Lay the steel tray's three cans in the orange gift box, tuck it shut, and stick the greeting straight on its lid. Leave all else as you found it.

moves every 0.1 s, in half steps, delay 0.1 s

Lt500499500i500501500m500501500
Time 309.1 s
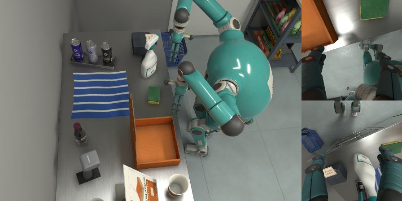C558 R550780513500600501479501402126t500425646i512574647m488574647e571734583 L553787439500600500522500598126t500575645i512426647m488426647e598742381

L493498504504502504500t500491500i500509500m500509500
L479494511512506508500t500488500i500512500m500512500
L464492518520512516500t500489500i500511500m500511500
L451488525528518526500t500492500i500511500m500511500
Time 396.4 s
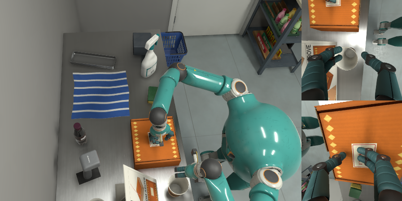C558 R535800390517599503402517486027t500477645i512521647m488522647e548757458 L557780344482595524598515513046t500532645i512469646m488469646e600757271

R506510500m500499500
R500508500
hold
Ri500501500
hold
R500502506
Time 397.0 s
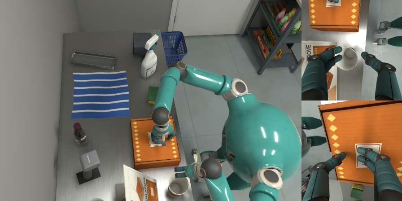C558 R535801390517599502402517486026t500477645i512520646m488521646e548757458 L557780344482595524598515513046t500532645i512469646m488469646e600757271

R499496513i500502501m500501501
R495496528
R494498538i500501500
R497504527i500499500
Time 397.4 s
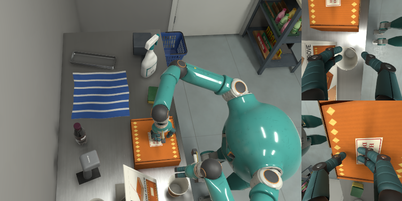C558 R535800395517599503402517486027t500477645i512522647m488521647e548757463 L557780344482595524598515513046t500532645i512469646m488469646e600757271

R497510509i500499500
hold
Rm500501500
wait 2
R501496499i500501500
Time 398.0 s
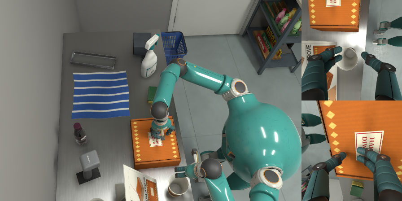C558 R534801396517599502402517486025t500477645i512520646m488520646e548758464 L557780344482595524598515513046t500532645i512469646m488469646e600757271

R501488499m500502501
R500488500i500501500
Rm500500501
Rm500499500
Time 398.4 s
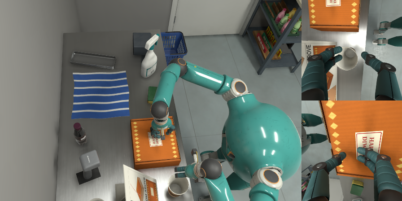C558 R535799396517598503402517486027t500477645i512521646m488522647e549757464 L557780344482595524598515513046t500532645i512469646m488469646e600757271

hold
R500498500t500496500i500504500m500504499
R501486501t500488500i500513500m500513499
R504470504500500503500t500484500i500516500m500517500e509480505
R515446519499500510500m500513500e525448523
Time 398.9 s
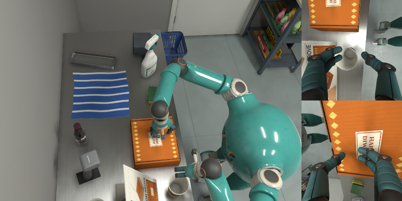C558 R535797396517598503402517486041t500470646i512528647m488528646e549755464 L557780344482595524598515513046t500532645i512469646m488469646e600757271

R527424539498502517500e538436547
R540416560497502527500
R547420575497502533500
R553426583494500536500
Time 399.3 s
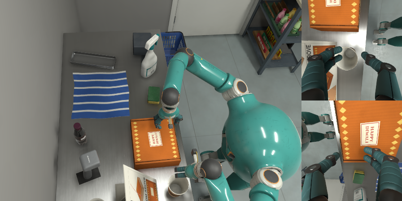C558 R541781406501600500401501487059t500461645i512537646m488538646e559743478 L557780344482595524598515513046t500532645i512469646m488469646e600757271

R556434586495498537500
R552446579498498534500
R541458564498500528500
R525474537499500518500
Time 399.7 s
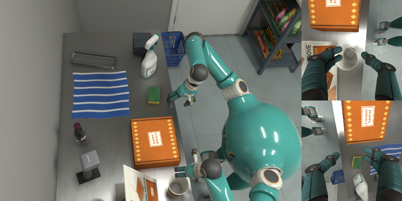C558 R552768424474596497404474487059t500461645i512537646m488538646e572740496 L557780344482595524598515513046t500532645i512469646m488469646e600757271

R510488515
hold
R500500500500500500500
hold
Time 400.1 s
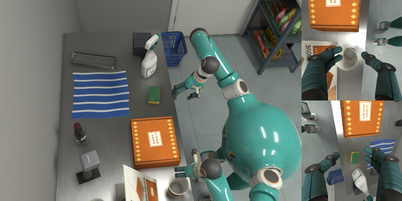C558 R554765427468595496406468487059t500461645i512537646m488538646e574740498 L557780344482595524598515513046t500532645i512469646m488469646e600757271

hold
hold
hold
hold
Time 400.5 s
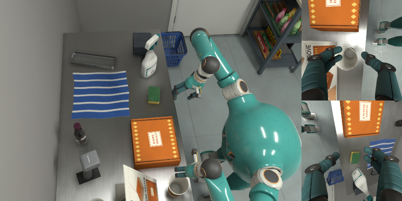C558 R554765427468595496406468487059t500461645i512537646m488538646e574740498 L557780344482595524598515513046t500532645i512469646m488469646e600757271

hold
hold
hold
hold
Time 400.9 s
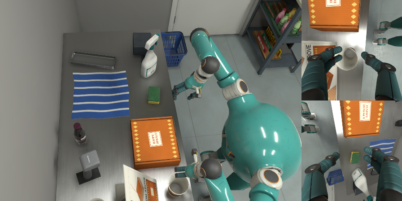C558 R554765427468595496406468487059t500461645i512537646m488538646e574740498 L557780344482595524598515513046t500532645i512469646m488469646e600757271

hold
hold
hold
hold
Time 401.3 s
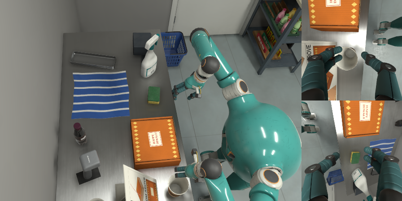C558 R554765427468595496406468487059t500461645i512537646m488538646e574740498 L557780344482595524598515513046t500532645i512469646m488469646e600757271

done
